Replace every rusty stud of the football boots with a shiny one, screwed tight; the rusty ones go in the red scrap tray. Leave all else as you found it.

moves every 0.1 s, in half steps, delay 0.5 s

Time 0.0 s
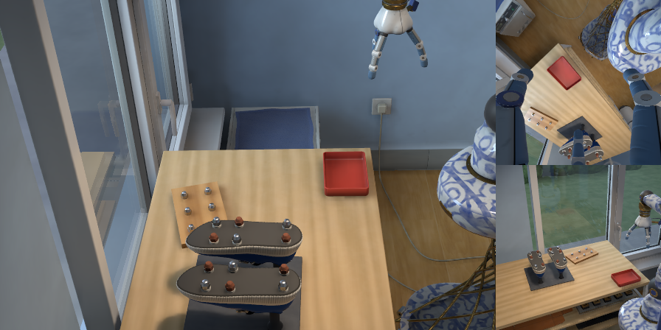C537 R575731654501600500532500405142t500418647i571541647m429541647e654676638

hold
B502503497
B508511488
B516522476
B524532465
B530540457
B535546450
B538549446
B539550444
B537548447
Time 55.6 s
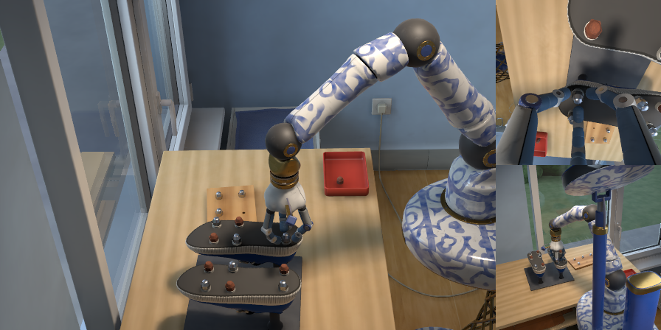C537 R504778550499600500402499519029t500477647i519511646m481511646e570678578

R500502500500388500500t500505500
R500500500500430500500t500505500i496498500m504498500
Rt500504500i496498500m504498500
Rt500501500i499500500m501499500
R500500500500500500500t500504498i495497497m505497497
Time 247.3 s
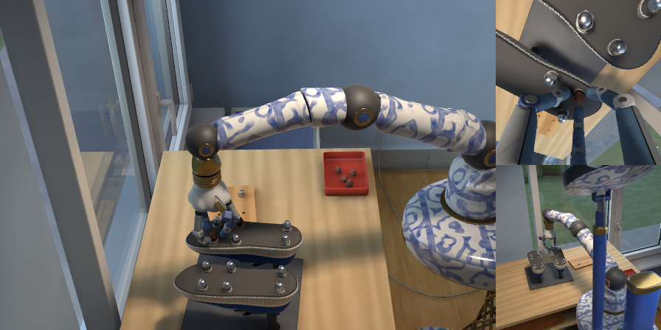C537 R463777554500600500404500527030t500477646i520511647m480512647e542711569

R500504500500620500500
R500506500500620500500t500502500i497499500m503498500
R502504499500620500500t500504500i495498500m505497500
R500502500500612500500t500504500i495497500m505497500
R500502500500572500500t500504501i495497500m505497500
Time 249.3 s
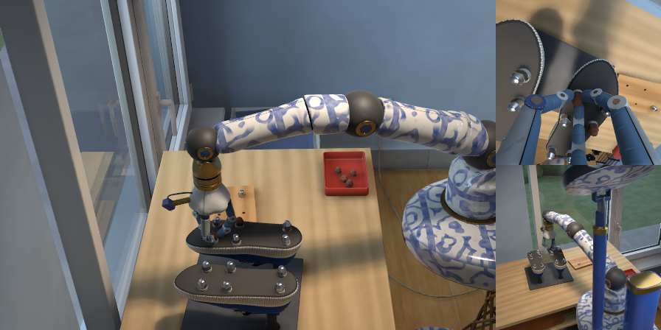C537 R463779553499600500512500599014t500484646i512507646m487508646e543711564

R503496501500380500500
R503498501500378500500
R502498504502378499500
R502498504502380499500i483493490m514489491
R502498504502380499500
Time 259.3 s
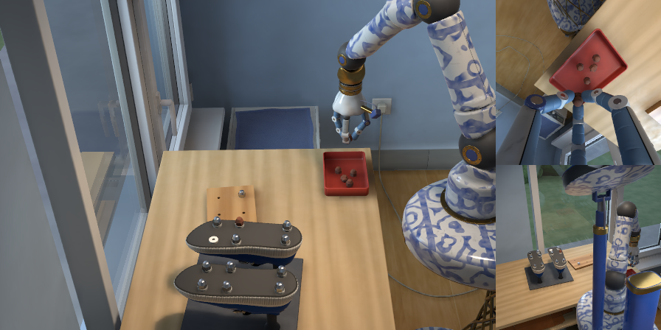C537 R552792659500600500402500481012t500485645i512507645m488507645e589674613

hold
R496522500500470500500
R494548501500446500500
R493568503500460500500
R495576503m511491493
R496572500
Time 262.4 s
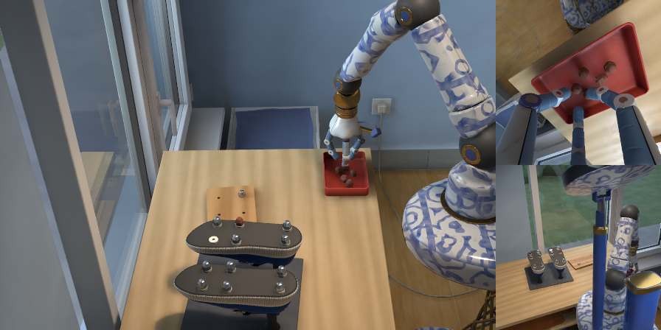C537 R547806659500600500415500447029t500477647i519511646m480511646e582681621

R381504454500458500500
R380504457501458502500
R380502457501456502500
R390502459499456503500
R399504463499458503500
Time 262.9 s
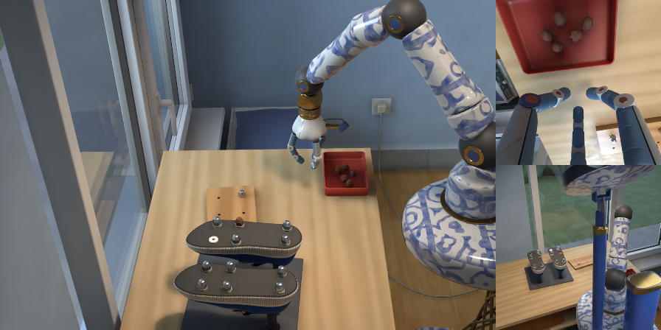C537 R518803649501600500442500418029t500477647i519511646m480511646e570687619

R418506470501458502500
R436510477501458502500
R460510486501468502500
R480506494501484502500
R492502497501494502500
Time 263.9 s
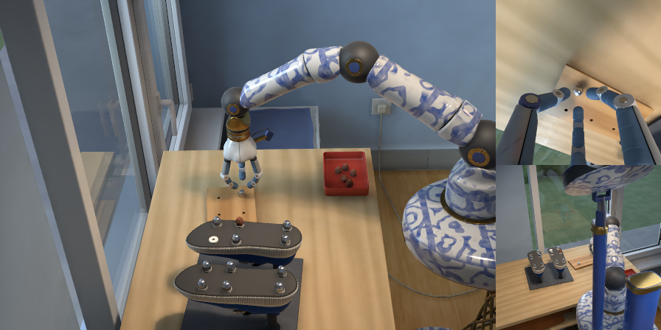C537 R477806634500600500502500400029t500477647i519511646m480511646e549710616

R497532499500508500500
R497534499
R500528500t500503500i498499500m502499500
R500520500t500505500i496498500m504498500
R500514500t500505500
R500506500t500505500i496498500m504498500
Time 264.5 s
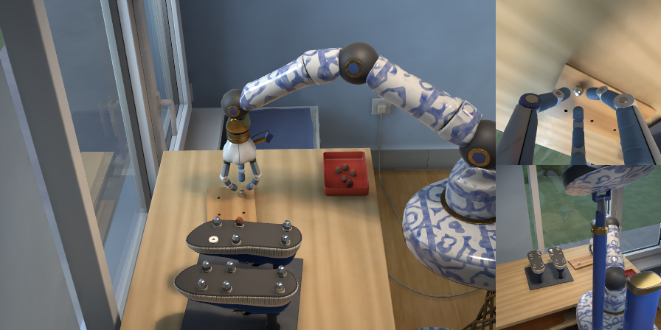C537 R477809634500600500500500400029t500477647i519511646m480511646e548712616

Rt500504500i496498500m504498500
Rt500501500i500499500m501500500
Rt500505498i495496497m506497497
R500500500t500509496i489493494m511493494
Rt500513494i484491491m516490491
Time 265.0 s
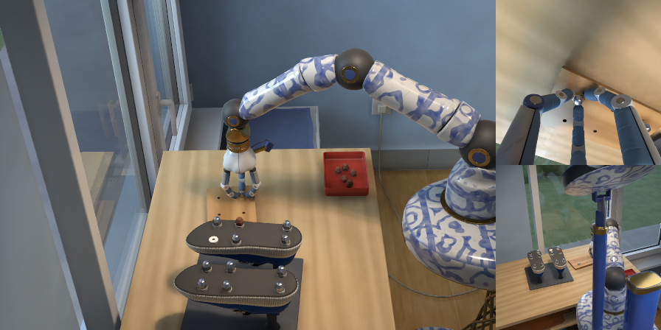C537 R477815634500600500499500400020t500483647i516509646m484509646e547715617

hold
R494500501m514492492
R486500502
R480498505
R478500504
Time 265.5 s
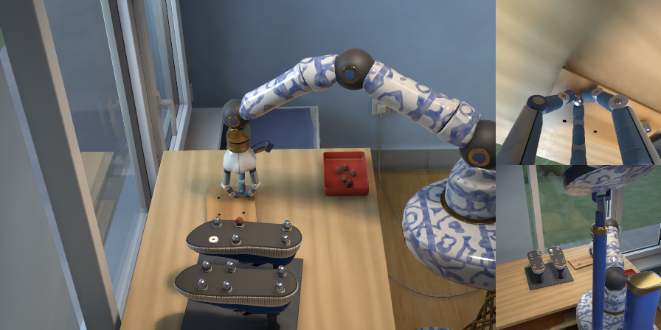C537 R477815634500600500499500400013t500486646i513507645m487508645e547715617

R474500506
R472500506
R469500505
R469500505
R472500506
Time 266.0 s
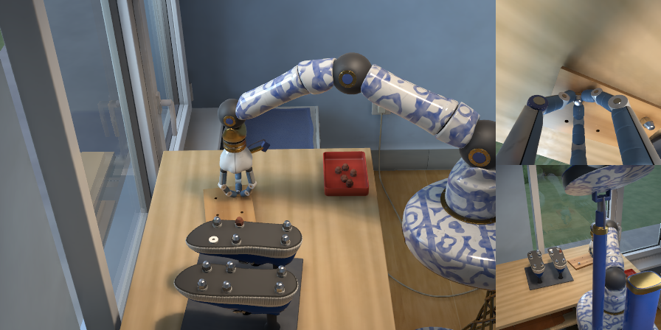C537 R474814635500600500499500400012t500486646i513507645m488508645e546717617

R477500507
R480500505
R484500503
hold
R498498501
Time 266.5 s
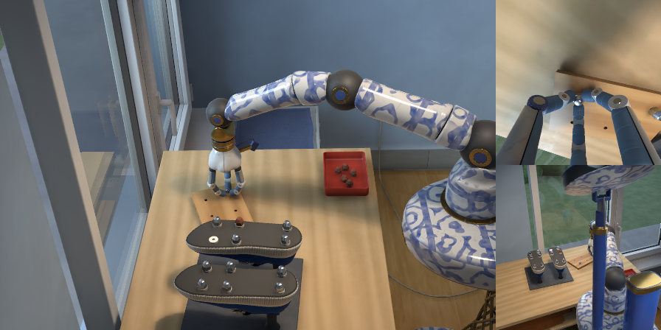C537 R466814636500600500499500400012t500486646i513507645m488508645e541727615

R502492499
R502480499500498500500
R500460496500484500500t500512494i486493493m513491492
R500444487500468500500
R501434460500460500500
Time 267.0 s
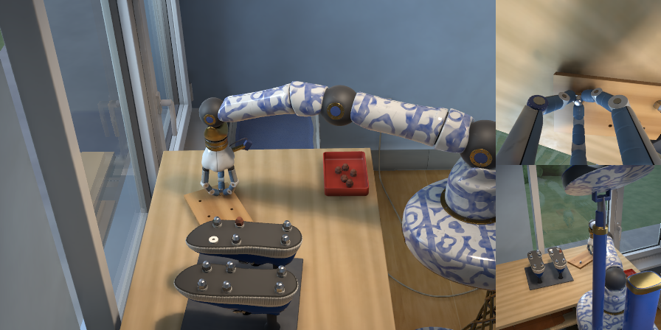C537 R463814637500600500499500400012t500486646i513507645m488508645e539737614

R501430431500458500500
R501432409500458500500
R502436400499458498500
R501436398499458498500
R501436398499460498500
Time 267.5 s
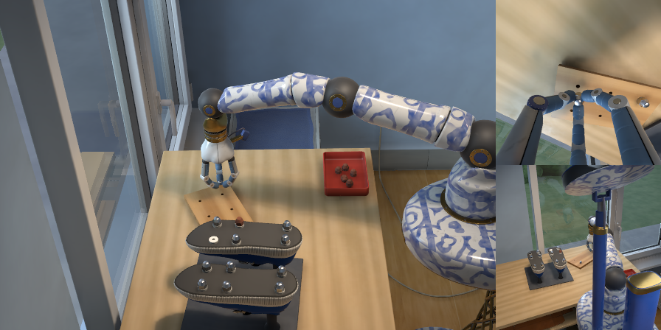C537 R463803633500600500518501402012t500487646i512507645m487507645e540728612

R501436398498460501500
R500438396498458501500
R500438396500458500500
R502442395499458498500
R501456389499458498500
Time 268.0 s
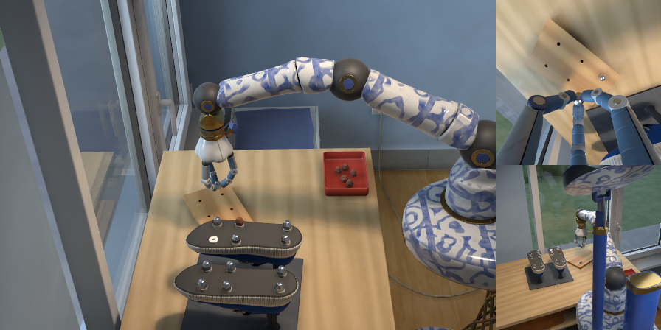C537 R463786607500600501554501416012t500487646i512507645m487507645e543712602

R502472386500460500500
R500486392500460500500
R502494404500458500500
R500504425500458500500
R500506443499462498500
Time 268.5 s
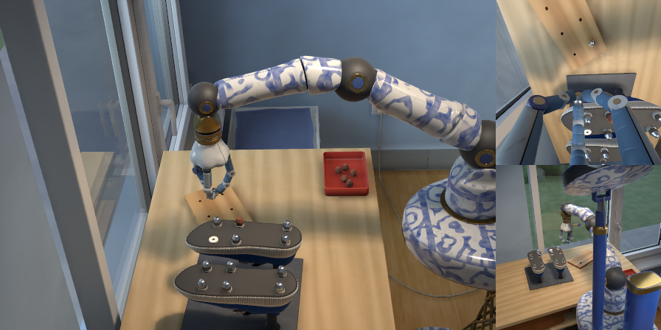C537 R463770579500600500582500443012t500487646i512507645m487507645e543707589

R500504467498476501500
R500504487498488501500
Rm514493492
R499500498
hold
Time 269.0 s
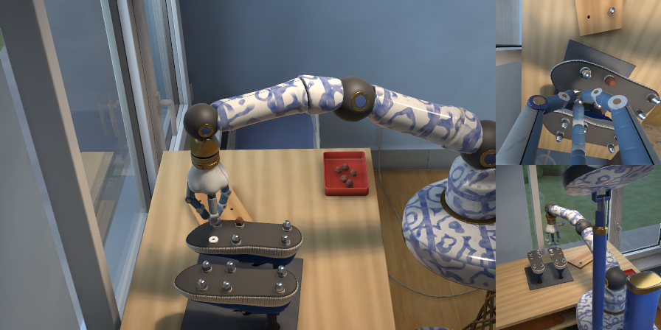C537 R463769557500600501597500475012t500487646i512507645m487507645e541710578

hold
hold
R501516497
R502532495
R500534496
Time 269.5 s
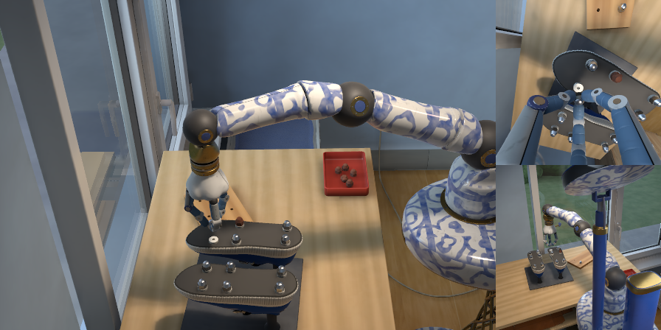C537 R463770554500600500599500483012t500487646i513507646m488508645e541712576

R500528500
R501520502
R498512501
R500508500
Ri486492492m512492493
R500504500
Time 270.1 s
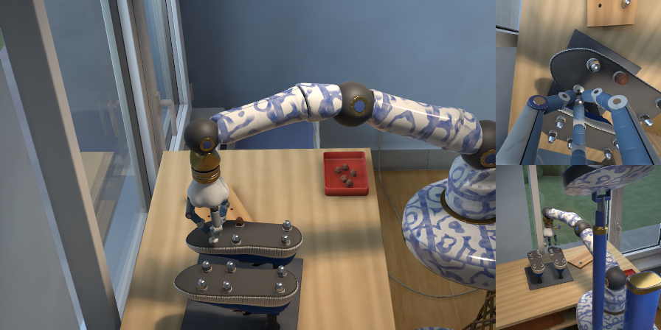C537 R463776553500600500599500483012t500487646i513507646m488508645e540713577

hold
hold
R500504500502546499500
R500504500500594500500
R502504499500614500500
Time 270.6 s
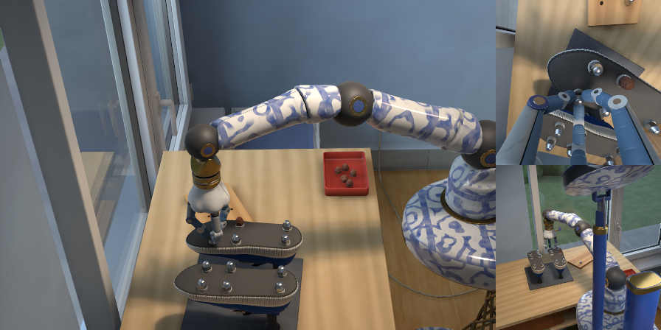C537 R463778553500600500599500483012t500487646i513507646m488508645e540713577

R502504499499614498500
R499504498499614498500
R499504498499616498500
R499504498500616500500
R499504498500616500500i485493491m511491493
R501504497499616498500
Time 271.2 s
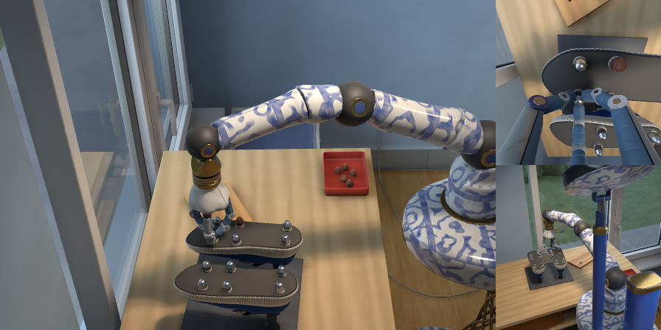C537 R463778553499600500576501435012t500487646i513507646m488508645e541712576

R499504498499616498500
R499504498500614500500
R499502498500614500500
R499504498498614501500
R499504498498616501500
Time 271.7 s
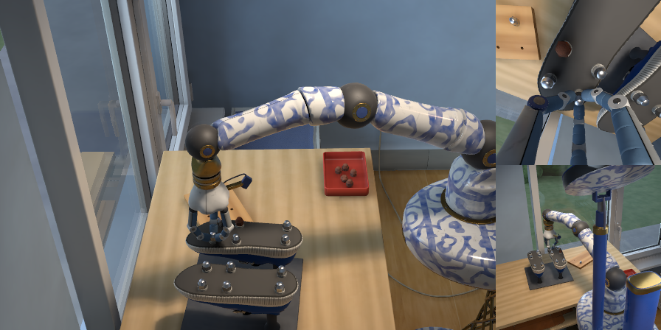C537 R463778553500600500471500404012t500487646i513507646m488508645e542711572

R499502498498616501500
R497502499499616498500
R497502499499614498500
R499504498500614500500
R499504498501614502500
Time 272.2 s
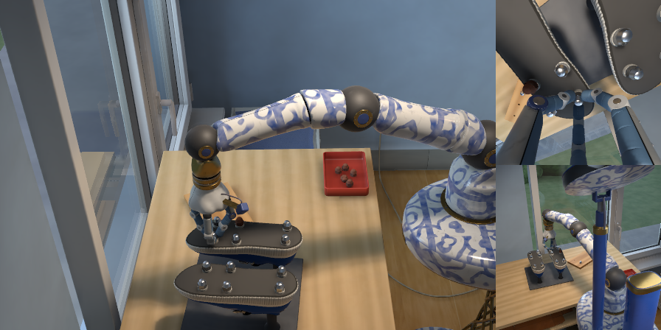C537 R463778553500600500405500468012t500486646i513507645m488507645e542711569

R499502498498616501500
R499502498498616501500
R499500498500616500500
R499500498500616500500
R500498500500616500500
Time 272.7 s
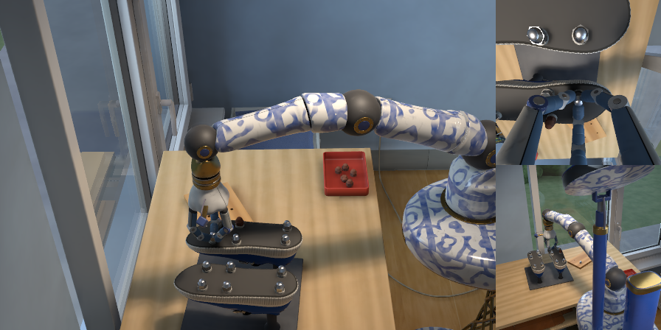C537 R463778553500600500425500566012t500486646i512507645m487507645e543711566

R500498500500614500500
R499498498500606500500
R501496497498566501500
R501496497498524501500
R502498499500504500500
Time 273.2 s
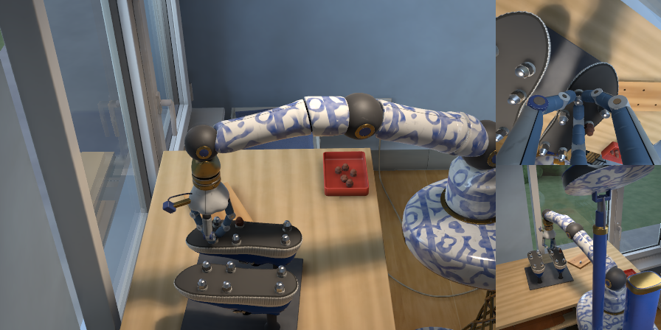C537 R463778553500600500521500598012t500487646i512507645m487508645e543712563

hold
Rt500509495i489494494m508493496
Rt500503499i496498499m503498499
Rt500499500i500501500m499500500
Rt500499500i501501500m499501500
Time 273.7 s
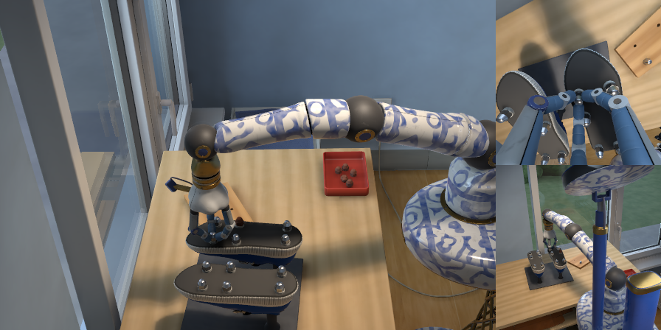C537 R463778553500600500581500559012t500487646i513507645m488508645e543712561

R500500500500492500500t500498499i501501499m498501499
R500500500500452500500t500498499i501501499m498501499
R500500500500406500500t500494500i504503499m495503500
R500500500501384502500t500494501i506503500m495502501
R500500500501382502500t500495501i505503501
R501500502500382500500i502501501m498501501
R500498500500380500500
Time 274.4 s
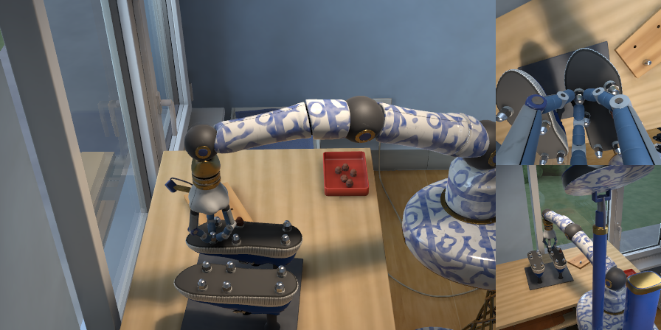C537 R463778553500600500571500570017t500484646i515509646m486509645e543712562

R500496500500382500500t500499500m499500501
R500496500502382499500
R501498502502382499500
R501500502500382500500
R500498500500382500500
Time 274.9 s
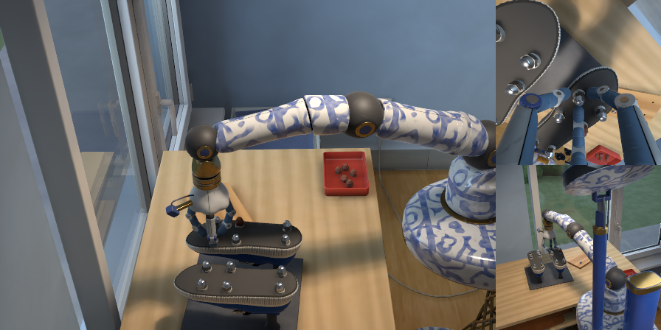C537 R463778553500600500482500598029t500478647i520512646m481511646e543711564

R500498500500380500500
R500500500500382500500
R501500502500382500500
R501500502500382500500
R500500500502382499500
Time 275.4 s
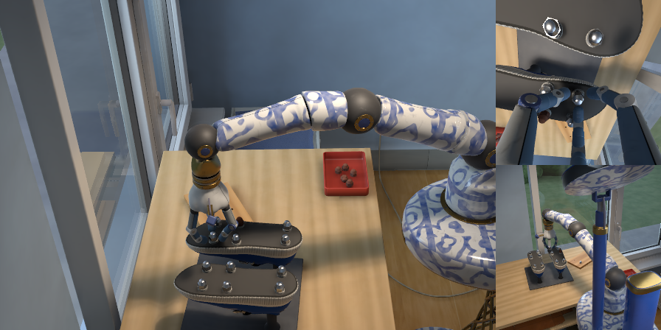C537 R463778553500600500404500529030t500477646i520512646m480511647e543711567

R500500500503380501500
R502500499500382500500
R503500501500382500500
R501502502500382500500
R500504500500382500500
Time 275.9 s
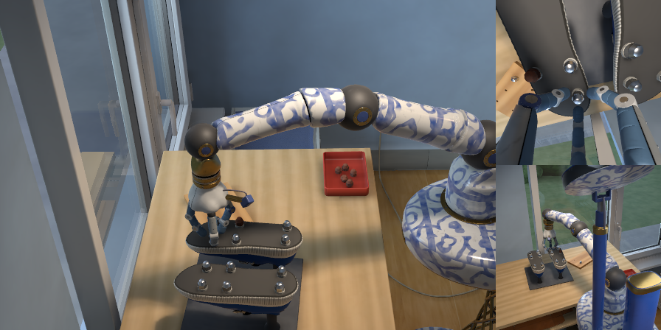C537 R463777553500600500439500421030t500477646i520512646m480511647e542711571

R500506500500382500500t500503500i498499500m503499500
R500504500501382502500t500505500i496498500m505498500
R500502500501390502500m505497500
R500500500500430500500t500505500i496498500m505497500
R500500500500474500500t500505500i496498500
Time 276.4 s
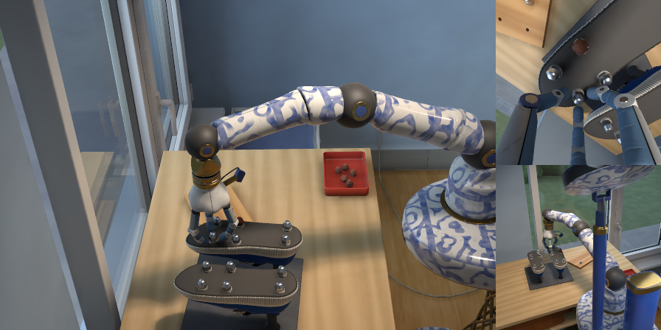C537 R463778553500600500532500405030t500477646i520512646m480511647e541712574

R500500500i496498500
Rt500502499i498498499m504498498
R500500500500510500500t500505497i494496496m509495495
R500500500500550500500t500508496i491494495m512493494
R500498500500594500500t500509496i490494495m512493494
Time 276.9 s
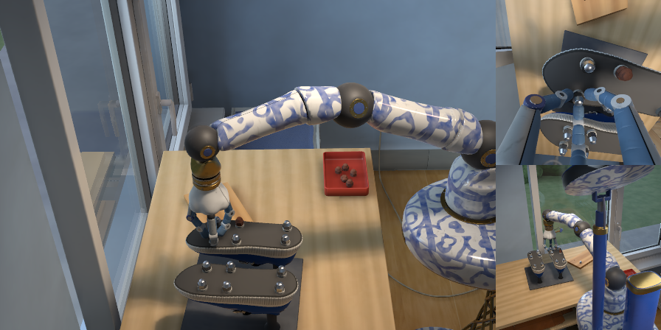C537 R463779553500600500593500463017t500484647i515509646m486508647e540713576

R500498500500614500500t500509496i488494494m512492493
R501498502500618500500t500511495i486494493m513491492
R501498502500618500500t500512493i485493491m514490490
R502498499500618500500i485493491m515489490
R502498499498618501500t500512494
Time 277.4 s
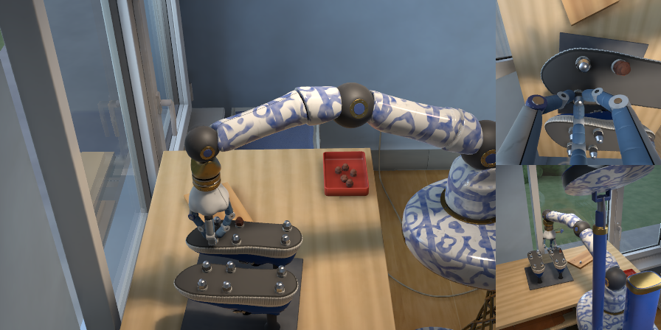C537 R463779553500600500574500433013t500485646i514507646m489507646e541712575

R502498499498618501500
R500498500499618498500
R500498500499620498500
R502498499500618500500
R502498499500618500500
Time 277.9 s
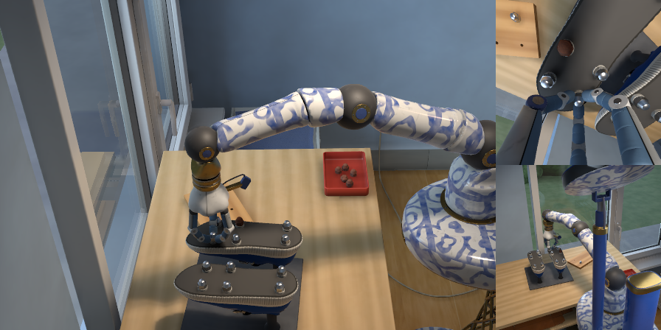C537 R463779553500600501486501401012t500486646i513507645m489507646e541712572

R501498497498618501500
R501498497498618501500
R501498497500618500500
R499498498500620500500
R499498498498620501500
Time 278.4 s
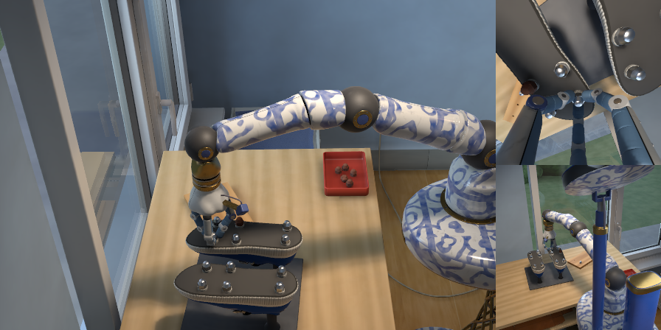C537 R463779553500600501402500478012t500486646i513507645m488507646e542711569

R499498498498618501500
R499498498500618500500
R499498498500620500500t500509496i490494495m512492493
R499498498500620500500t500503499i496498498m504497498
R499498498500618500500t500499500i501500500m499500500
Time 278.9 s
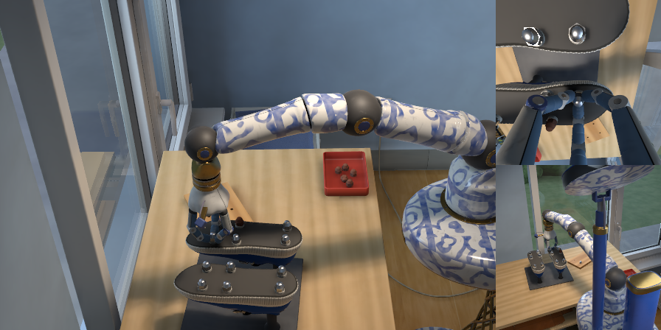C537 R463779553500600500436500577012t500486646i512508645m488507646e543711566

R499498498500620500500t500498500
R500498500500602500500t500498500i501500500m499500500
R500498500501520502500t500497500i501501499m498500499
R502496499501432502500t500495500i504503499m494502499
R502494499500388500500t500495500i506504500m494502499
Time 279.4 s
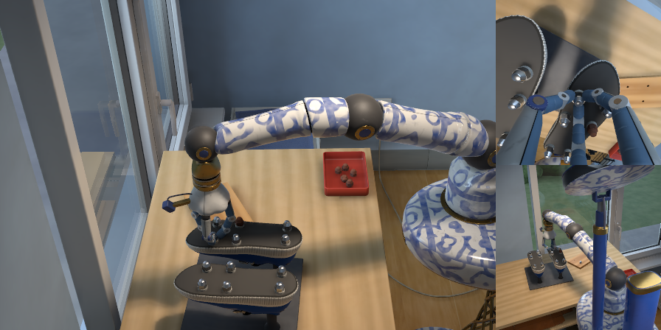C537 R463779553500600500529500596014t500486646i513508646m487508646e543712563

R500494500500380500500t500496500i505503501m495502500
R499496503502378499500i502501501
R501498502502378499500t500498501m500501501
R501500502500378500500
R501500502500380500500
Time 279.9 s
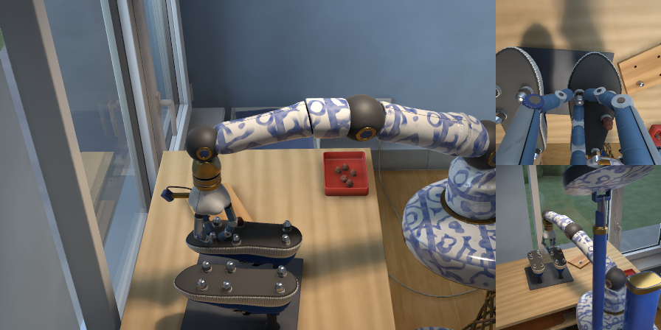C537 R463778553500600500546500589023t500481646i517510645m483510646e544711562

R500498500500380500500
R498498501500380500500
R500500500500380500500
R501500502500378500500
R500498500500378500500
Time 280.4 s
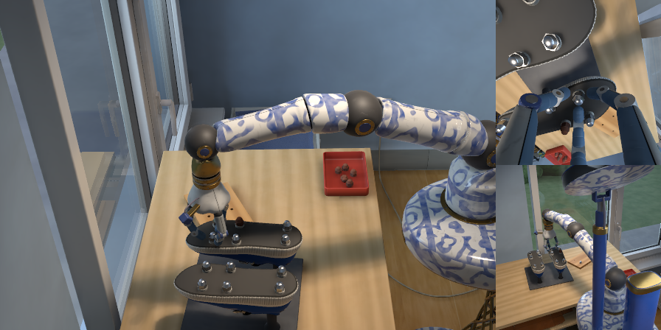C537 R463778553500600500431500573030t500477647i520512646m480512647e543711566

R500500500500380500500
R501500502503380501500
R501500502501380502500
R500498500500378500500
R500500500500378500500
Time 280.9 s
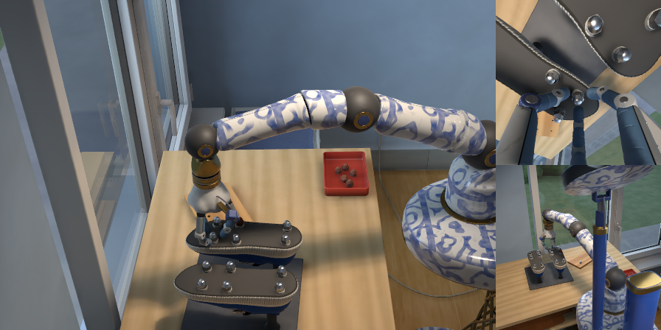C537 R463778553500600500405500470030t500477647i520512646m480512647e542711569

R500502500502378499500
R501502502503380501500
R500504500500380500500
R500504500500380500500t500504500i498499501m503498500
R500504500500380500500t500506500i496498501m505497500
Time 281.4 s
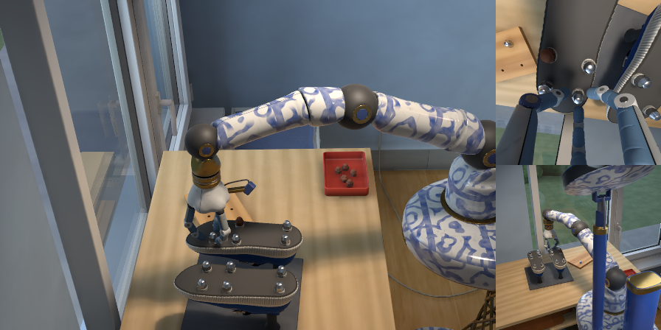C537 R463777553500600500474500403030t500477647i520512646m480512647e542711572

R500502500501386502500t500506500i496498500
R501502502501430502500t500506500i495497500m505497500
R500500500500474500500t500502499i498499499m501499499
Rt500506498i493496497m507496497
Rt500509495i489493494m512493493
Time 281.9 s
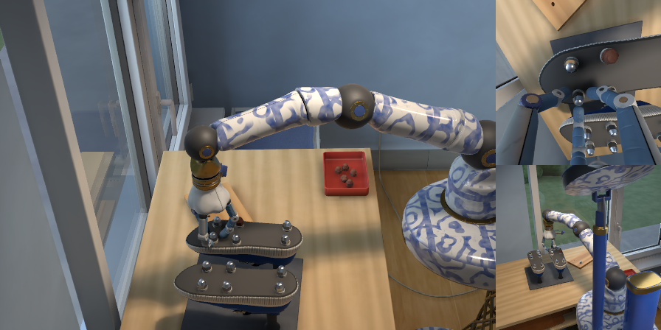C537 R463779553500600500576500435027t500479647i520511647m482511647e541713575

R503500501500508500500t500509496i488493494
R503498501500550500500t500509496i488493494m511493494
R500498500500594500500t500509496m511493494
R500498500500616500500t500511495i488493493m513493493
R500498500498620501500t500512494i486492492m515492492
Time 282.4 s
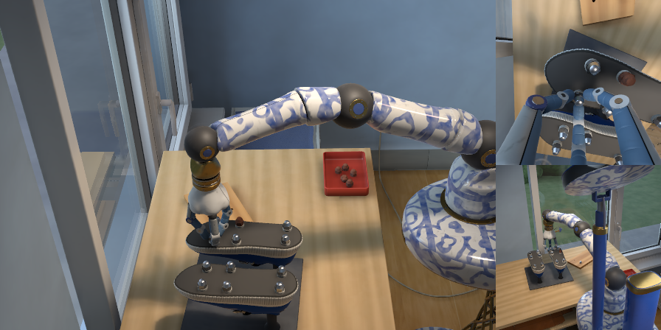C537 R463779553500600500596500472015t500485646i515508646m487508646e540713576

R500498500498622501500t500513493i484491490m516491490
R502498499500622500500m516491491
R502498499499622498500
R501498497499620498500i485491491
R499498498500620500500
